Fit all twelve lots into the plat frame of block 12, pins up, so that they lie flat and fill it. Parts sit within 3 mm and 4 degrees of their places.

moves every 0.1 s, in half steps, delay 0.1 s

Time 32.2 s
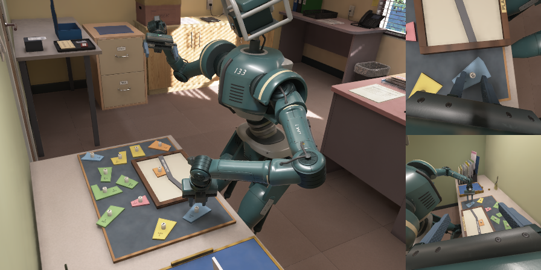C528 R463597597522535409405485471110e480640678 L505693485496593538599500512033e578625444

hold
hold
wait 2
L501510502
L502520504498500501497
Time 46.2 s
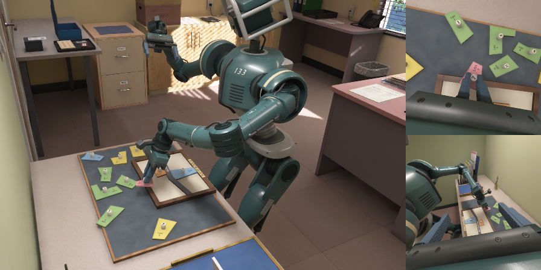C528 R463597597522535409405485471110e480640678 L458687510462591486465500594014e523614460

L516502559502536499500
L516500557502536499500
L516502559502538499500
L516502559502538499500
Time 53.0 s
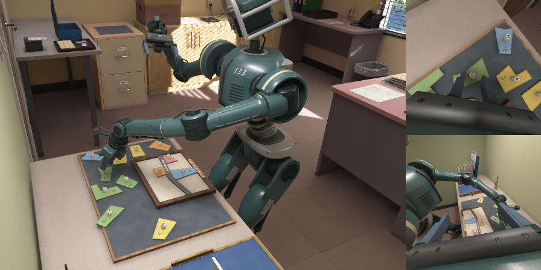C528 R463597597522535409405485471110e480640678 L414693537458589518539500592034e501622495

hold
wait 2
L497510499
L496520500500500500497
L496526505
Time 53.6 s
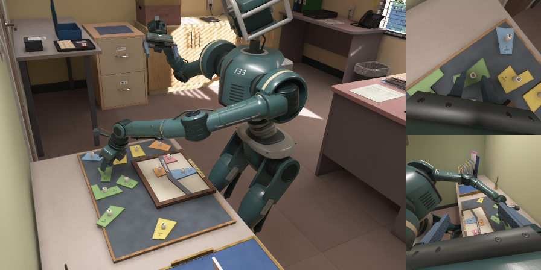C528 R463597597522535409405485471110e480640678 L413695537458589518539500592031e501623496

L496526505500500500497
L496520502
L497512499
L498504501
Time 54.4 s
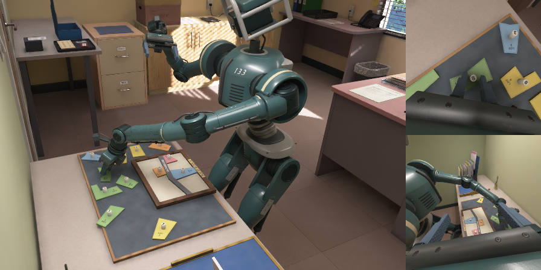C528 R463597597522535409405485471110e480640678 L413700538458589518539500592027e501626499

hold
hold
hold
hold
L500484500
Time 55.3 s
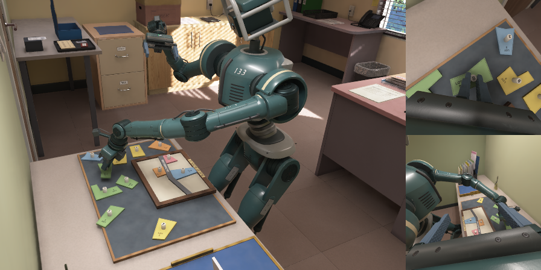C528 R463597597522535409405485471110e480640678 L414691538458589518539500592013e501620494

L563480526498492501500
L583494534500490500500
L594500540501488502500
L600502541499488503500
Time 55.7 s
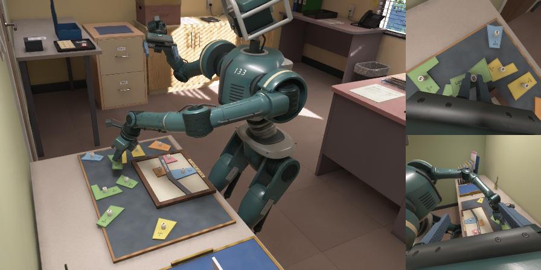C528 R463597597522535409405485471110e480640678 L426687543456588515534501594014e503614487

L600502541498488501500e506486486
L600502541498488501500e501492497
L600502541498488501500e498504505
L600502541500488500500e495508512
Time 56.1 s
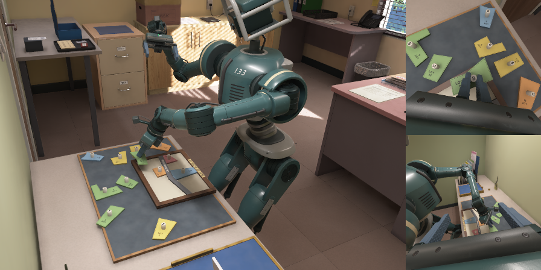C528 R463597597522535409405485471110e480640678 L448687552452587509525503597014e504611483

L600502541498488501500
L600502541498488501500
L594504540498488501500
L579512532498490501500
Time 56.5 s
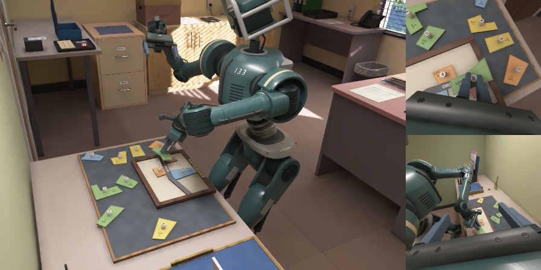C528 R463597597522535409405485471110e480640678 L473687562450587504515504599014e502617490

L560518526498492501500e490524537
L535522516
L514524506500498500500
L504518500
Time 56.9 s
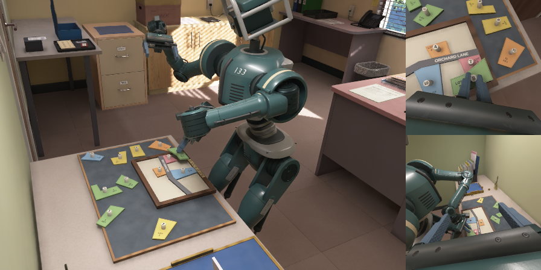C528 R463597597522535409405485471110e481640678 L484690567450586501510505599014e500620495

L502512499
L500506500
hold
hold
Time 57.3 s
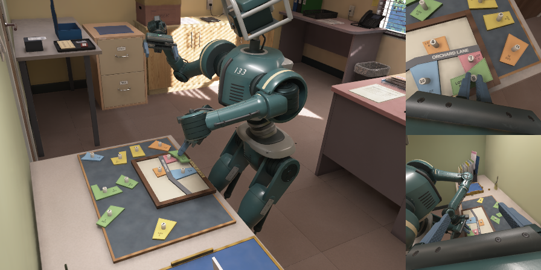C528 R463597597522535409405485471110e481640678 L485693567450586501510505599014e501623496

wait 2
L500504500
L500506500499502503500
L501508502
L501506502501500502500
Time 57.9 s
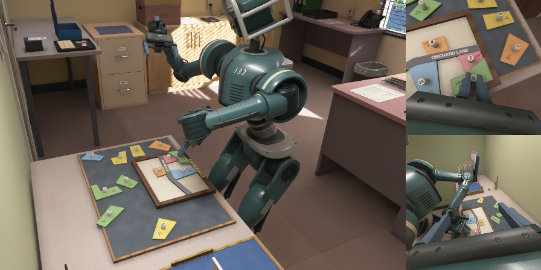C528 R463597597522535409405485471110e481640678 L484694567449586501510505599014e501623496

L500504500
L500502500
L501502502
L502502504
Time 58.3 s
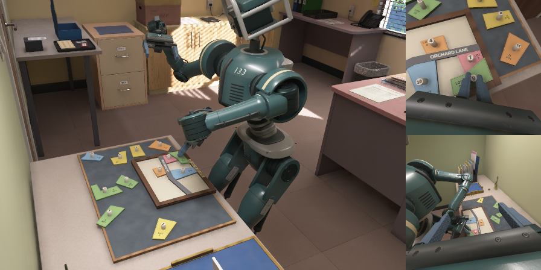C528 R463597597522535409405485471110e481640678 L485695567448586501510505599014e501624496

L501504502501500497500
L500506500503500496500
L499506498507500492500
L499506498507500487500
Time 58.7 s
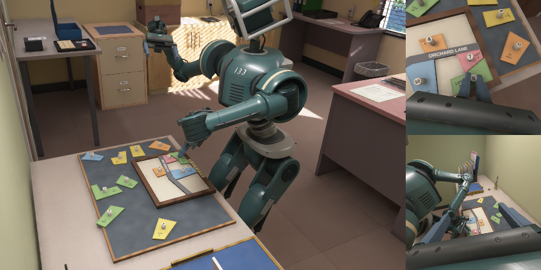C528 R463597597522535409405485471110e481640678 L485696567450587502510503599014e501624496

hold
hold
L500502500500500500500
hold
L500502500500500500510
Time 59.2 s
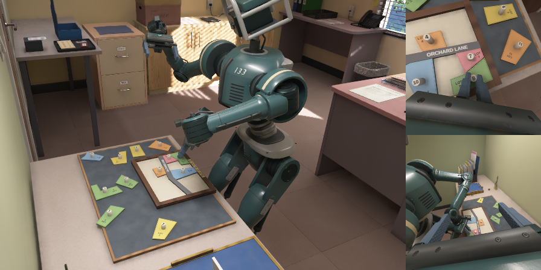C528 R463597597522535409405485471110e481640678 L485696567455589505510500599014e502624493

hold
hold
L498500501
hold
hold
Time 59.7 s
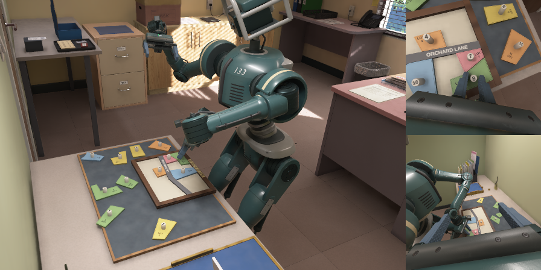C528 R463597597522535409405485471110e481640678 L484697567455589505510500599024e502624493

hold
L500486500
L499474498
L495470494500498500500
L487472488500494500510
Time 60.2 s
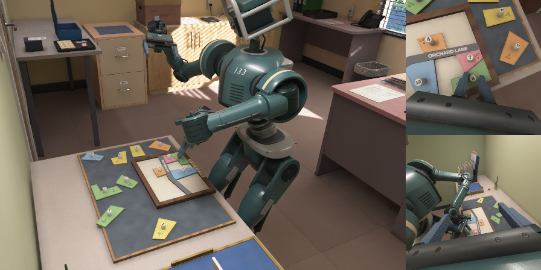C528 R463597597522535409405485471110e481640678 L484694567454589505510500599024e502623493

L470482472500488500500e503480483
L453496456500480500500e507484474
L436500445500474500500e511488468
L427500436500470500500
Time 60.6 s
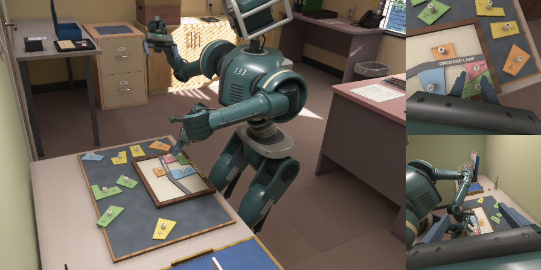C528 R463597597522535409405485471110e480640678 L478690561454589500501500600034e503619489

L424500431500468500500
L424498431500468500500
L425500433500470500500
L425500433500470500500e502494495
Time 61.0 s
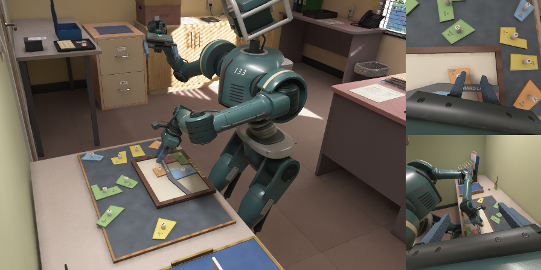C528 R463597597522535409405485471110e480640678 L461690546456589490477500597034e505618483

L426500430500470500500e498494501
L425498433500470500500
L425498433500468500500
L425498433500468500500
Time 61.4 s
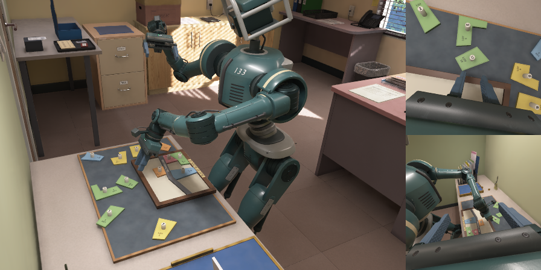C528 R463597597522535409405485471110e480640678 L444690531460589480455500589034e506618482

L425500433500470500500
L429500435501470502500
L438502444499474503500
L451504456498480501500
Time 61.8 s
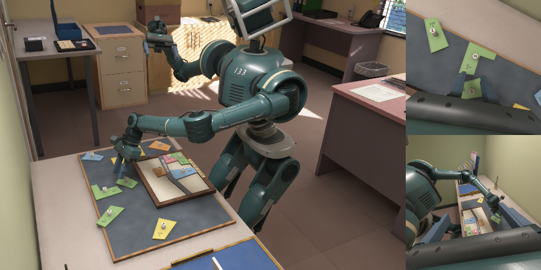C528 R463597597522535409405485471110e480640678 L428690516466590471435500576034e503619488

L469510473500488500500
L485514488500494500500
L495512496
L497508499
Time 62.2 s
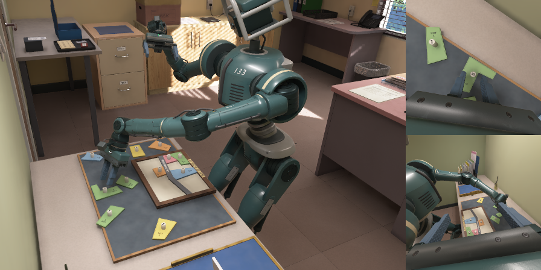C528 R463597597522535409405485471110e480640678 L420692509470590467427501568034e501622494

L500504500
hold
L500500500
hold
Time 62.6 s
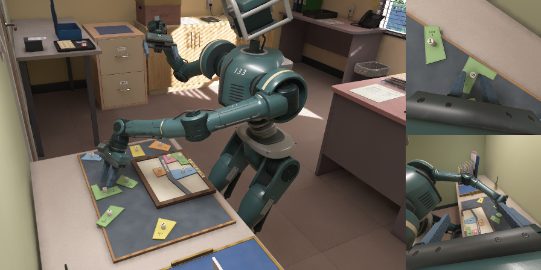C528 R463597597522535409405485471110e480640678 L420693509470589467427501568034e501622495

hold
hold
L499510498
L498520496501500502497
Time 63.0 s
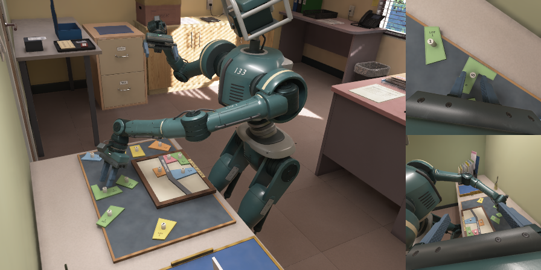C528 R463597597522535409405485471110e480640678 L420693509470589467427501568034e501622495

L495526496
L495526494500500500497
L496520497500500500500
L497512499
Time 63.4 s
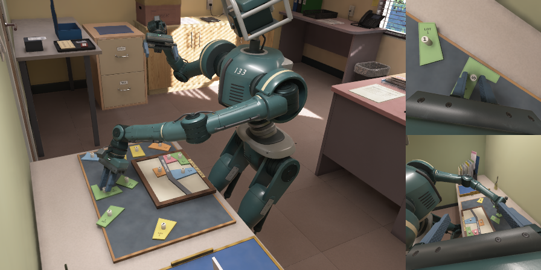C528 R463597597522535409405485471110e480640678 L419699508469589467427500568028e501626497

hold
hold
L500500500500500500480
hold
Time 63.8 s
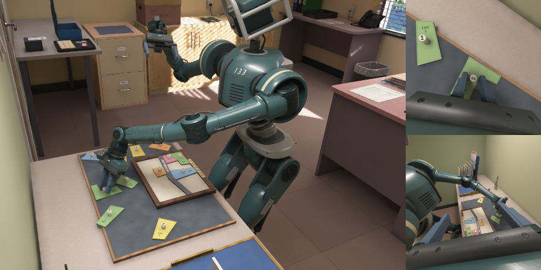C528 R463597597522535409405485471110e480640678 L419700508469589467427500568023e501626498

hold
hold
hold
hold
L500484500
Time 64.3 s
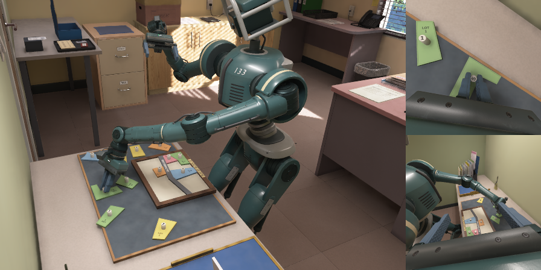C528 R463597597522535409405485471110e480640678 L419700508469589467427500568014e501626498

L501466502
L503448501500502500500
L506442504500506500500
L512458510500514500500
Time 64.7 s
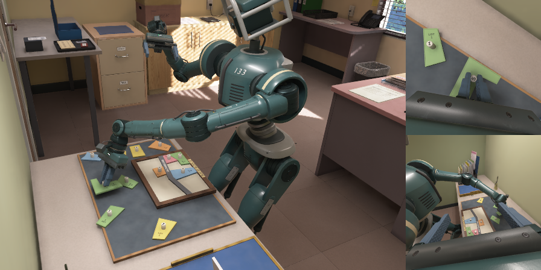C528 R463597597522535409405485471110e480640678 L419691508469589468428500569014e501623494

L518480518499524498500
L523494522497532499500
L526500525498536501500
L529502526497538499500
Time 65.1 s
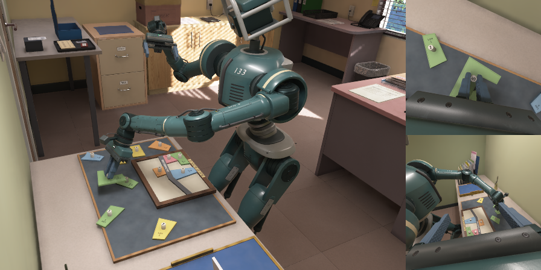C528 R463597597522535409405485471110e480640678 L425687513462589475446501584014e504618485

L529500526497538499500e512488471
L529500526497536499500e513486473
L529500526500536500500
L529502526500538500500
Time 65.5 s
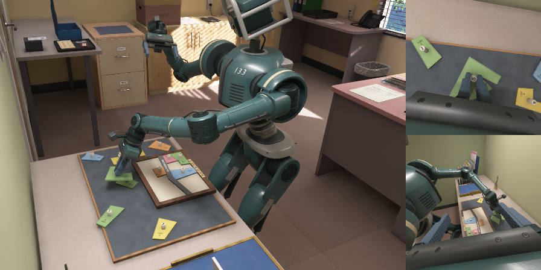C528 R463597597522535409405485471110e481640678 L430687518457589483469503595014e507616480

L527500527498538501500
L527500527498538501500
L529500526497538499500
L528500524497536499500
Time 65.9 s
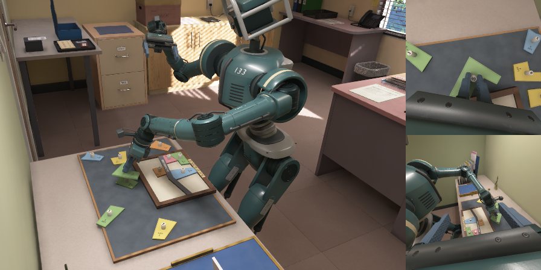C528 R463597597522535409405485471110e481640678 L437687524453588496498504600014e510615474

L527500527498536501500
L529500526498538501500e512488483
L529500526498538501500e509486487
L529500526500536500500
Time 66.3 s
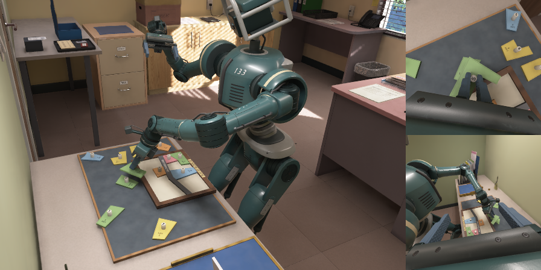C528 R463597597522535409405485471110e480640678 L443687530453588508527505596014e513613470

L527500527500538500500
L529502526498538501500
L529500526499536503500
L529500526501538502500
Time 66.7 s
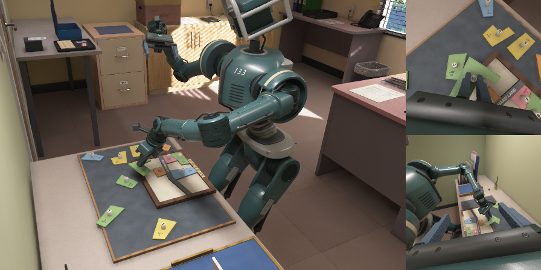C528 R463597597522535409405485471110e480640678 L450687536457588520553506585014e515612468

L526502525499536503500e503490496
L522508520498530501500e498490501
L517514516500522500500
L512520510500514500500
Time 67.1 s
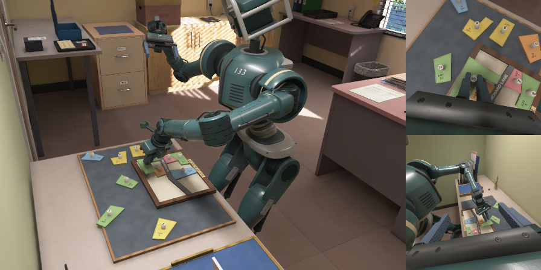C528 R463597597522535409405485471110e481640678 L455688541462587530572508569014e515610467

L506522504
L500518500
L500510500500500500500
L501504502
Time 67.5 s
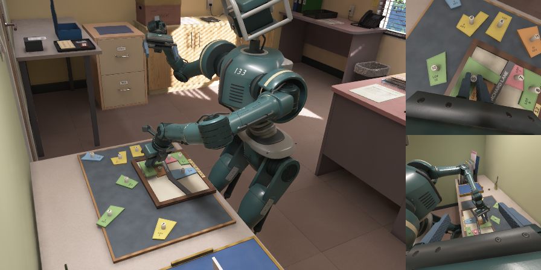C528 R463597597522535409405485471110e480640678 L456692541463587532575508565014e515612468

hold
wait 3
L499504498
L499508498499500498500
L499510498
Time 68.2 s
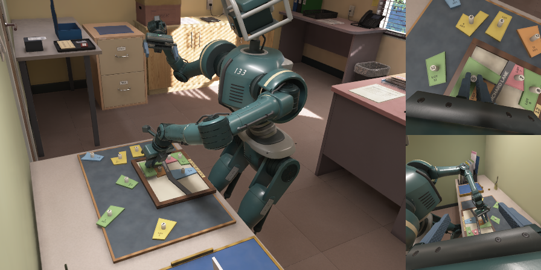C528 R463597597522535409405485471110e480640678 L456693542463587532575508565014e515613468

L500510500
L502508499
L504504498
L504502498
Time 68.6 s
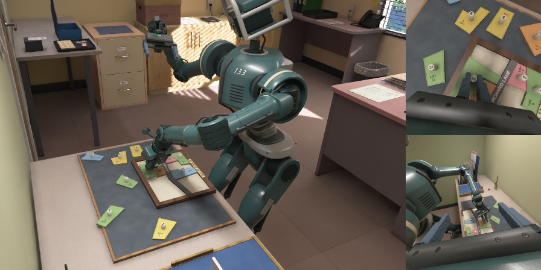C528 R463597597522535409405485471110e480640678 L456695541464588532575507565014e515614468

hold
L500502500502500495500
L500504500503500492500
L499506498504502491500
